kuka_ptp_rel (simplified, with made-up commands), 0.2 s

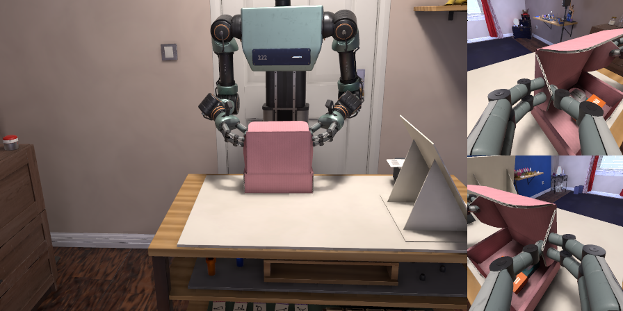R joints -13 1 119 51 -57 37, 498 -89 176, 67 65 -36, 69 -72 1, 0, tips 0 -6 145, 12 12 146, -12 9 145. L joints -22 8 126 46 -44 49, 475 142 176, 78 -50 -36, -54 -84 -1, 0, tips 0 10 145, 12 -8 145, -12 -5 145. Torso joints 772. Base. Camera 1881 166 592, -93 -20 -32, -20 98 -3

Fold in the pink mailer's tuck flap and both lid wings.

R: PTP_REL {A1 -3.73, A2 -2.90, A3 1.21, A4 -1.93, A5 1.83, A6 -2.01}
R: SET_middle({middle_x 0.0, middle_y 1.7, middle_z 0.7})
L: PTP_REL {A1 -3.37, A2 -5.40, A3 0.62, A4 -2.63, A5 1.13, A6 -3.63}
L: SET_middle({middle_x 0.0, middle_y -1.2, middle_z 0.5})
